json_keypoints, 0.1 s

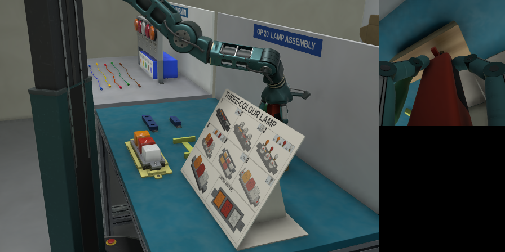R 622 72 138, 0 0 -100, -43 -90 0, 41, tips 0 -29 152, 23 13 150, -26 15 152. Base. Camera 699 -1209 608, -26 90 -35, 96 28 1
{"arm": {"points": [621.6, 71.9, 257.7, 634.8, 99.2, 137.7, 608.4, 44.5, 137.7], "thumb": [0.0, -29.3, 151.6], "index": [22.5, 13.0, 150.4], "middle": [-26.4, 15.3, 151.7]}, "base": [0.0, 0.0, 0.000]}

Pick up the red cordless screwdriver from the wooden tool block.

{"arm": {"points": [621.4, 72.1, 271.3, 631.6, 92.4, 151.3, 611.8, 51.3, 151.3], "thumb": [0.0, 1.6, 135.3], "index": [-10.4, -6.1, 127.1], "middle": [11.4, -6.8, 125.5]}, "base": [-0.2, 0.0, 0.000]}
